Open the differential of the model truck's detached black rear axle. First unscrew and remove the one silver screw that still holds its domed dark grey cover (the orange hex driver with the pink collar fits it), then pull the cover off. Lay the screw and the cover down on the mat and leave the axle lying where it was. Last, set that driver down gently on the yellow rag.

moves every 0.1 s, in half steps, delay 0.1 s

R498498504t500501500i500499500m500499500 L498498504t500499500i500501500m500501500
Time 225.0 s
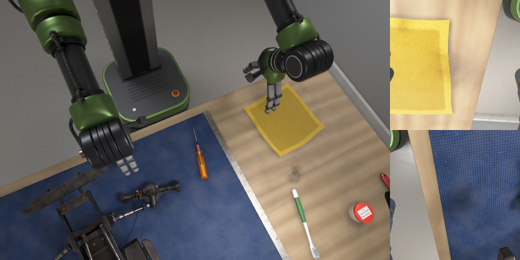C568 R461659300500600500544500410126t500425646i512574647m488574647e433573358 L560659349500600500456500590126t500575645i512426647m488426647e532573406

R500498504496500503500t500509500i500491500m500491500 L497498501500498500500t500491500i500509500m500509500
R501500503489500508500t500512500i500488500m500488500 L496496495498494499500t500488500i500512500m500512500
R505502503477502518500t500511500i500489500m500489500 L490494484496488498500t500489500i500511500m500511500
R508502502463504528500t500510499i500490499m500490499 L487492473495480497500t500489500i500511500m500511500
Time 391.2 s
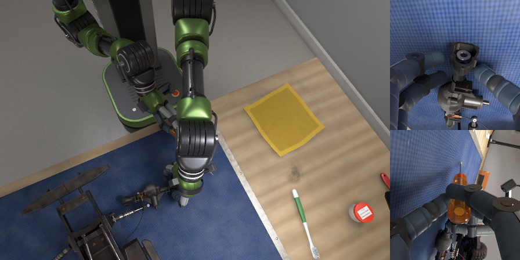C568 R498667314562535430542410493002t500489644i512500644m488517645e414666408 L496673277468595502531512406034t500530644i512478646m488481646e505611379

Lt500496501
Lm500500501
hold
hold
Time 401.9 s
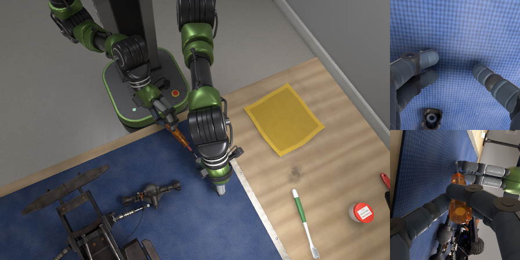C568 R494667318563531428540408496002t500489644i512500643m488517645e409667413 L522674282497600494549497413036t500528646i512475647m488474647e508624387

L502484501
L501478498
L498476499
L498478499
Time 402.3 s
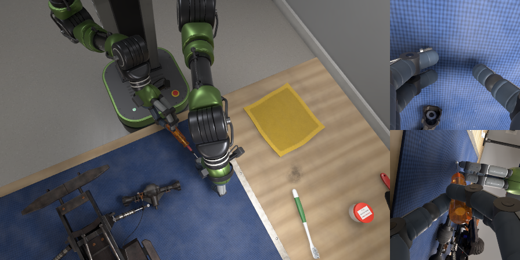C568 R494667318563531429540408496002t500489644i512500643m488517645e409667413 L522672282497600494549497413036t500528646i512474647m488474647e509624386

L497484501
hold
hold
hold
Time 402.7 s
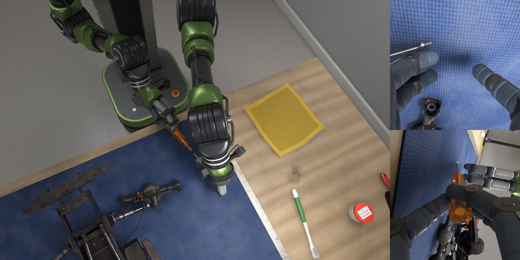C568 R494667318563531428540408496002t500489644i512500643m488517645e409667413 L522670281497600494549497413036t500528646i512474647m488474647e509623386

L499500506
L500504509
L497506514
L498508517
L497508514
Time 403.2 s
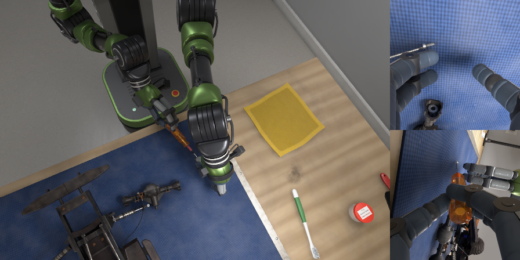C568 R494667318563531429540408496002t500489644i512500643m488517645e409667413 L521670282497600494549497413036t500528646i512474647m488474647e508624386

L499510511
L499510506
L500510504
L500508504
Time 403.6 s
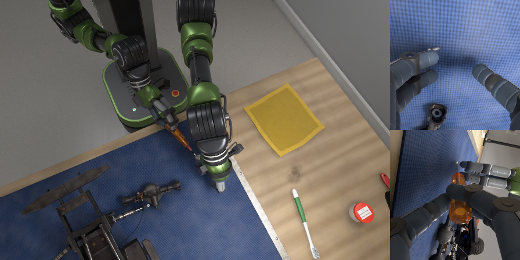C568 R494667318563531429540408496002t500489644i512500643m488517645e409667413 L521672283497600494549497413036t500528646i512474647m488474647e508626388

L501506503
hold
L499500502
hold
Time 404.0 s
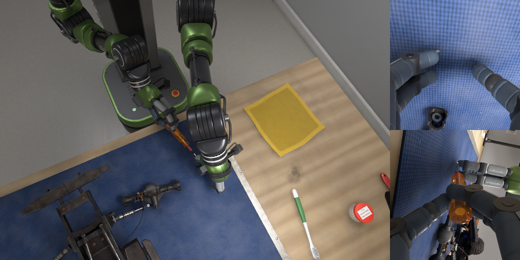C568 R494667318563531428540408496002t500489644i512500643m488517645e409667413 L521673284497600495549497413036t500528646i512475647m488474647e508627388

hold
Li500499500
hold
hold
L499500502
Li500498500
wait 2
L498496504i500498500
hold
L497496505
L496498507
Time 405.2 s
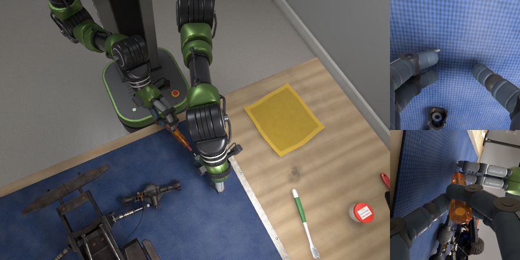C568 R494667318563531428540408496002t500489644i512500643m488517645e408667413 L521673284497600495549497413036t500528646i512474646m488474647e508627388

L496500507
L497504505
L498506504
L498510504
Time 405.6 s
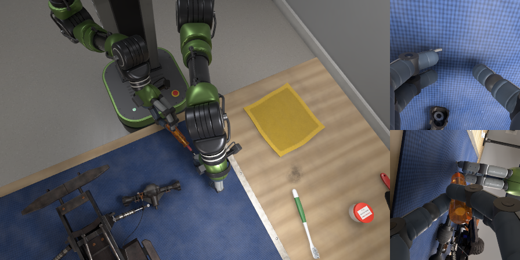C568 R494667318563531428540408496002t500489644i512500643m488517645e408667413 L520673284497600494549497413036t500528646i512474646m488474647e508627389

L500512504i500497501
L500512504
L500514504i500495502
L500516504i500494503
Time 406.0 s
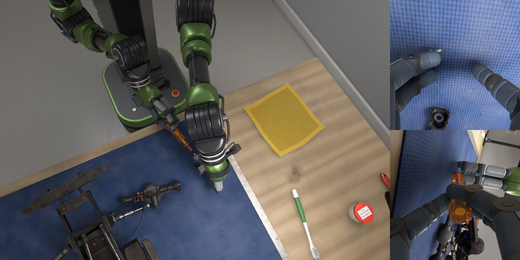C568 R494667318563531428540408496002t500489644i512500643m488517645e409667413 L520674284497600494549497413035t500528646i512477645m488474647e508627389

L500516504i500493503
L500518504i500492504
Li500489504
Li500488504
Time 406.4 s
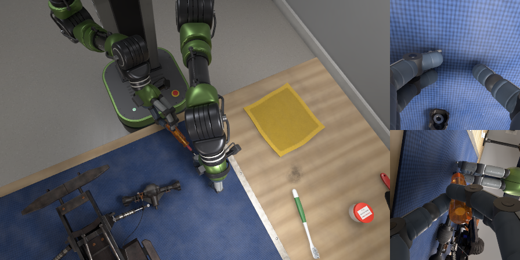C568 R494667319563531428540408496002t500489644i512500643m488517645e409667412 L520674284497600495549497413034t500528646i512480645m488474647e508627388

Li500486504
Li500485505
Li500484505
Li500483505
R498500499500498500500 Li500482505
R494498495500494500500 Li500481504
R488498489500488500500 Li500480504
R483498485500482500500 Li500479504
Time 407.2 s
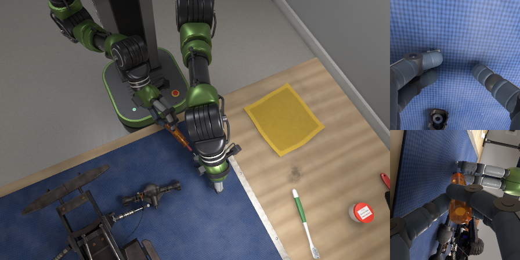C568 R494667318563531429540408496002t500489644i512500643m488517645e408667413 L520674284497600494549497413034t500528646i512479645m488474647e508627388

R481500481500480500500 Li500478504
R478500477500478500500 Li500478504
R479500476500476500500 Li500477504
R480498474500476500500 Li500476504
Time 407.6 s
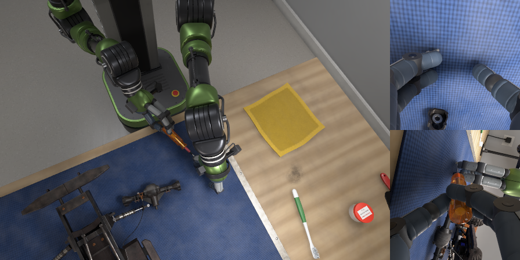C568 R491667315571531436540408500002t500489644i512500643m488517645e408667412 L520674283497600494549496413034t500528646i512478646m488474647e508627388

R482498475500476500500 Li500475504
R482498475500476500500 Li500475504
R483498476500478500500 Li500474504
R486498479500482500500
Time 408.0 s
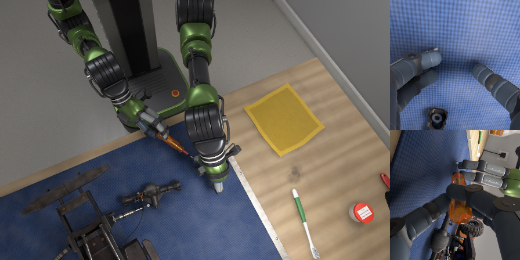C568 R488667311579531447540408506002t500489644i512500643m488517645e409667409 L520674283497600494549496413035t500528646i512477646m488474647e508627388

R491496486500486500500 Li500473503
hold
Li500473503
Li500472503
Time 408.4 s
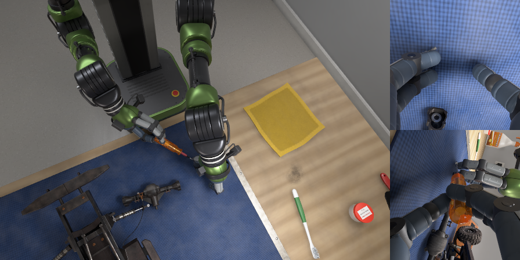C568 R486667308583531454539408509002t500489644i512500643m488517645e409666406 L520674283497600494549496413035t500528646i512476646m488474647e508626388

hold
Li500471502
hold
L499516511i500471502
L499514511i500471502
L499510511i500470502
L502504510
Rt500520490i500503502m500465479 L503496508
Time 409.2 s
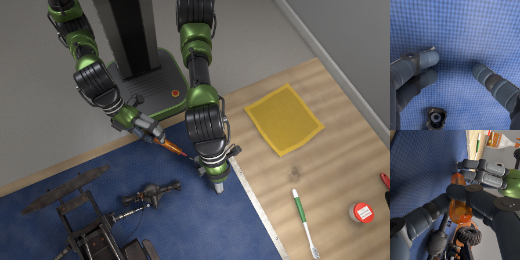C568 R486667308583531454539408509002t500489644i512500643m488517645e409666406 L520674283497600494549496413036t500528646i512475647m488474647e508626388

Rt500524487i500500501m500462477 L502488505i500473501
R504498500t500527484i500497499m500460474 L502480505
R504496500501502498500t500528482i500496498m500459473 L503474504i500480500
R505494503507506495500 L501472503i500489500
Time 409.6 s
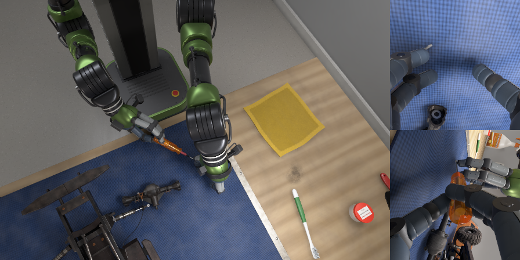C568 R485666308583531454539408509002t500490644i512499643m488517645e409666406 L521672283497600495549497413043t500528646i512461649m488474647e508626388

R506494505514510489500t500526485i500499500m500460475 L502472501i500514499
R509494509525518482500t500521489i500505502m500464478 L502480501i500523499
R512498511536524474500t500518492i500507503m500466481 L501488503i500522498
R516502513544530467500i500506503 L502494501
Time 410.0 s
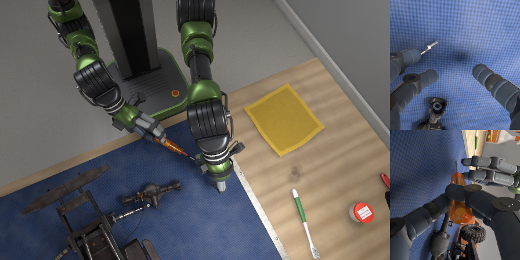C568 R487666309583530452535406501002t500490643i512499643m488517645e410666406 L521668283497600494549497413043t500528646i512461648m488474647e508626387

R518504514549534462500t500518491 Li500506499
R519506515552534461500 L504500497
R519506515553534460500 L505502494
R519506515552534457500 L506504492
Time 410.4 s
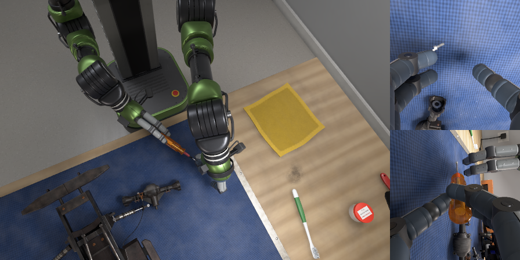C568 R489666310579528446516405475002t500489644i512500644m488517645e410666406 L521668283497600494549497413037t500528646i512473647m488474647e508625387

R519506515551534454500 L506506492
R520506513549532453500 L505506494
R521506511548532451500 L505508496
R521506511548530451500 L503506499
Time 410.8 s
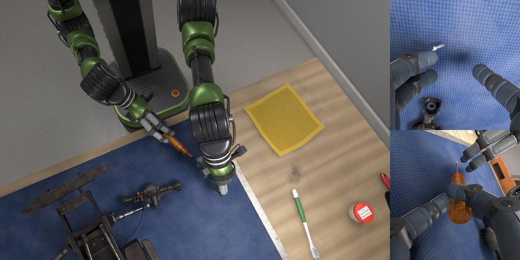C568 R492667312574526438482418445002t500489644i512500644m488517645e408667409 L522669281497600495549497413037t500528646i512474647m488474647e509623386

R521508511546530450500 L502506501
R521506511545530449500
R521506511542528450500
R518508509536524456500
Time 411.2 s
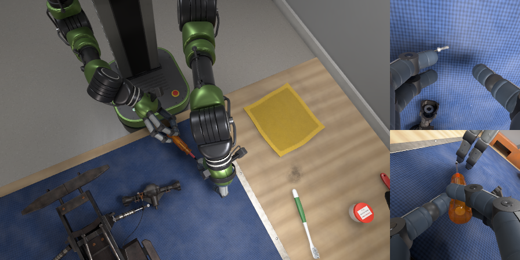C568 R496669313569523432452445432002t500489644i512500644m488517645e407667412 L523670281497600494549497413037t500528646i512474647m488474647e509622385

R514508507530518464500
R511510506519512476500
R504510505510508485500
R503506504
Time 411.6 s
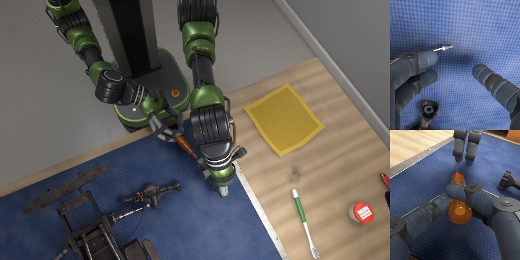C568 R499670314566522428434471431002t500489644i512500644m488517645e405667415 L523670281497600494549497413037t500528646i512474647m488474647e509622385

R501504503
R501502503500500500500
hold
hold
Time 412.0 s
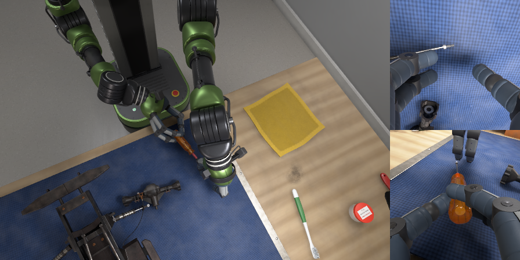C568 R499671314565521427432474432002t500489644i512500644m488517645e405667415 L523670281497600494549497413037t500528646i512474647m488474647e509622385

hold
L499500502
L500504500
L503508499
L503512499
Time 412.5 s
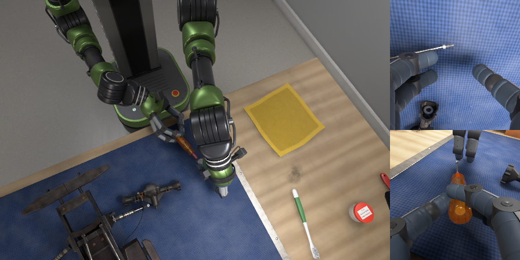C568 R499671314565521427432474431002t500489644i512500644m488517645e405667415 L523671280497600494549497413037t500528646i512474647m488474647e509622385

L503510499
L502510501
L501508503
L500508504
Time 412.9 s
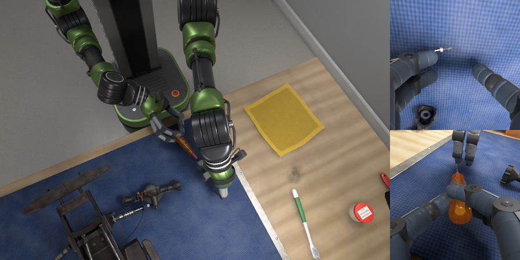C568 R499671314565521427432474431002t500489644i512500644m488517645e405667415 L523673280497600495549497413037t500528646i512474647m488474647e509621385

L498506504
L499506502
hold
hold
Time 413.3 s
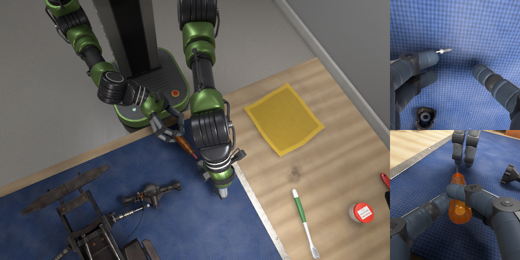C568 R499671314565521427432474431002t500489644i512500644m488517645e405667415 L523674280497600494549497413036t500528646i512475646m488474647e509621385

hold
L500504504
hold
Li500499501
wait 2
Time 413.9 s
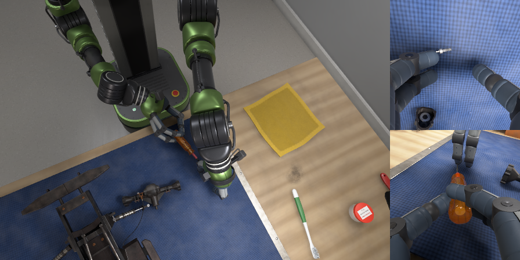C568 R499671314565521427432474431002t500489644i512500644m488517645e405667415 L523674280497600495549497413036t500528646i512475646m488474647e509621385

R498498504 Li500498501
L501506503
R496498507
R494498508t500522488i500501500m500464478 L500508504i500498501
R493498510t500526485i500498499m500461476
R494498508t500521489i500503501m500464479 L499508506
R495498509t500518491i500506503m500466481 L502508505i500497502
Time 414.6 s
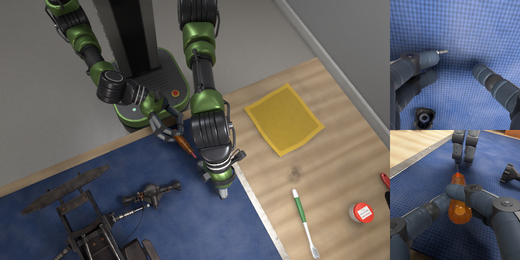C568 R498671315565521427432474431002t500489644i512499644m488517645e404667416 L523674280497600495549497413036t500528646i512475646m488474647e509621385

R495498509t500520490i500504502m500465479 L502510505i500497502
R493498510t500524487i500501500m500462477
R492498512t500527483i500497498m500460474 L502512505
Rt500529482i500496498m500459473
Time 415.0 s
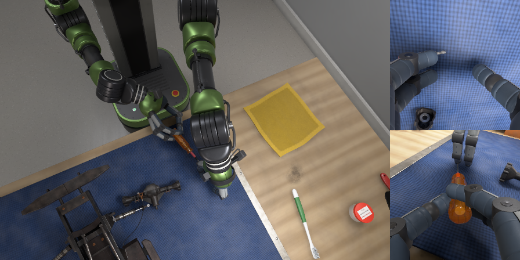C568 R498671316565521427432474431002t500489644i512500644m488517645e404667417 L523674280497600495549497413037t500528646i512474646m488474647e509621385

hold
R496498507i500497499
Li500501501
Li500502501
hold
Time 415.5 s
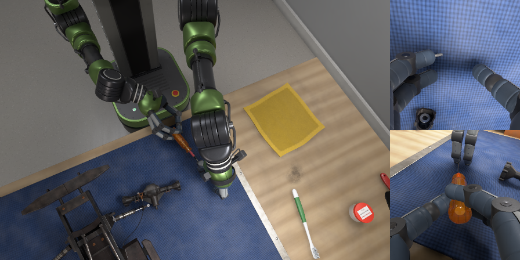C568 R497671316565521427432474432001t500490644i512499644m488517645e403667418 L523674280496600495549497413038t500528646i512471647m488474647e509621384

Li500503501
Li500504501
R497498505
Li500505501
R499498502 L500510504
R502498501 L501508503
L501504503i500505501
R502498501 L499498502i500505500
L497494501
Rt500526484i500500499m500460475 L496490500
Rt500521489i500505502m500464479 L495488502i500504499
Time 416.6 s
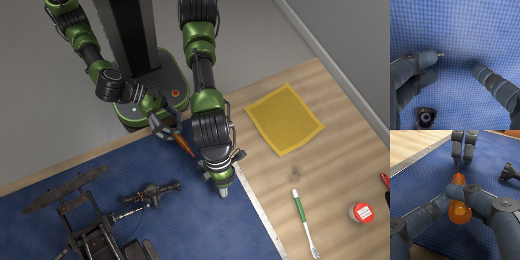C568 R497671316565521427432474432001t500490644i512499644m488517645e404667417 L523673280497600495549497413036t500528646i512474648m488474647e509621385

Rt500518491i500507503m500466481 L496488503
Ri500506503
Ri500505502 L498494504i500499500
Li500497500
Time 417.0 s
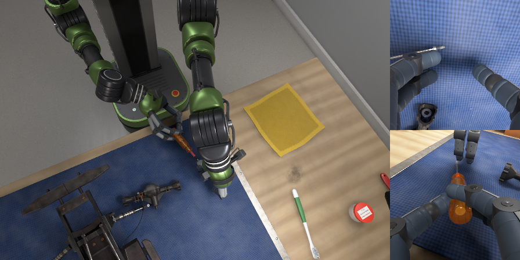C568 R497671316565521427432474431002t500489644i512500644m488517645e404667417 L522672280497600494549497413035t500528646i512477647m488474647e509621385

hold
hold
L500500504
L502500505
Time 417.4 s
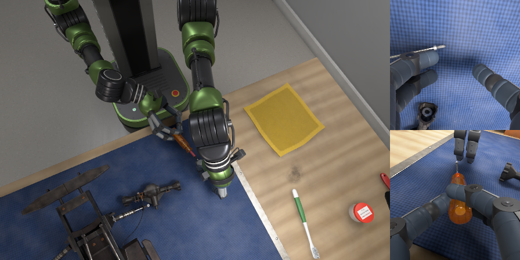C568 R497671316565521427432474431002t500489644i512500644m488517645e404667417 L522672280497600494549497413036t500528646i512474647m488474647e509621385

L503502508
L502502510
L500504509
L501506507
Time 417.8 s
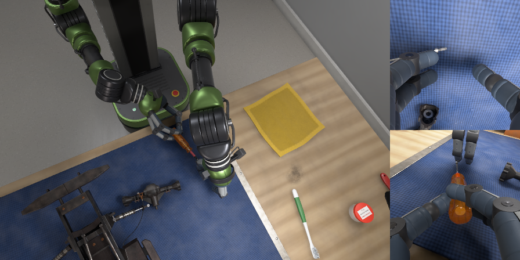C568 R497671316565521427432474431002t500489644i512500644m488517645e404667417 L522672281497600494549497413036t500528646i512474647m488474647e509622385

L500508504
L501510503
L501510503
L501508503
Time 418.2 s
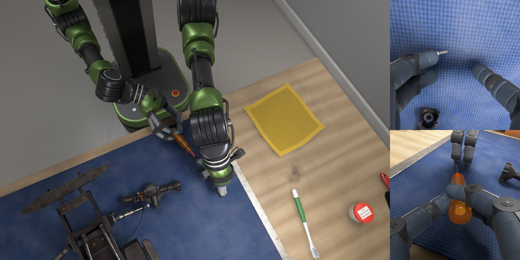C568 R497671316565521427432474431002t500489644i512500644m488517645e404667417 L522674281497600494549497413036t500528646i512475646m488474647e509623386

L500510504
R498498504 L500510504i500499501
R497498505 Li500498501
R496498507
R496498507t500522488i500501501m500463478
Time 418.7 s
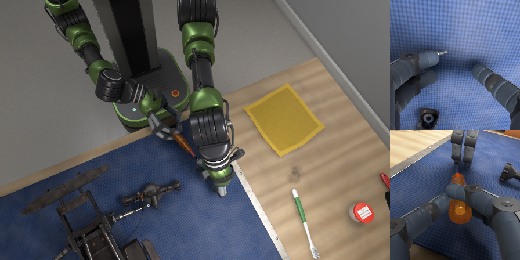C568 R497671316565521427432474431002t500489644i512500644m488517645e404667417 L522674281497600494549497413036t500528646i512475646m488474647e509623386

R494498508t500525485i500498499m500461475 L500510504
R493498510t500529482i500495498m500459473 Li500498502
R492498512i500496498
Ri500497498
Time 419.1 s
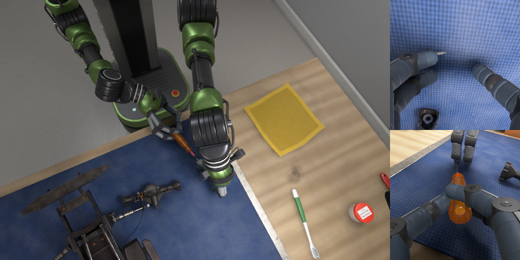C568 R497671316565521427432474431002t500490644i512499644m488517645e403667418 L523674281497600495549497413036t500528646i512474646m488474647e509623386

R493498510 Li500499502
hold
hold
Li500501502
R496496507
